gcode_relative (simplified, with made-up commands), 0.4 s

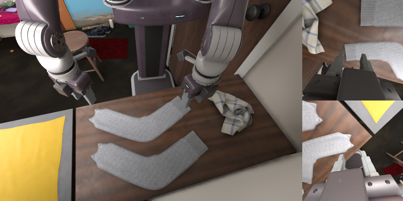R 478 -327 230, 0 0 -100, -50 -86 0, 44. L 534 31 228, 2 0 -100, 29 -96 1, 44. Base. Camera 760 -148 643, -50 8 -86, 14 99 2

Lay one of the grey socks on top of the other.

T1 G91 G1 X3.8 Y-1.4 Z-2.6 A0.1 B0.3 C0.0 S44.4
T2 G91 G1 X4.0 Y-1.5 Z-2.4 A0.1 B0.2 C0.0 S44.0
M100 (base) 89.0 -34.2 5.1
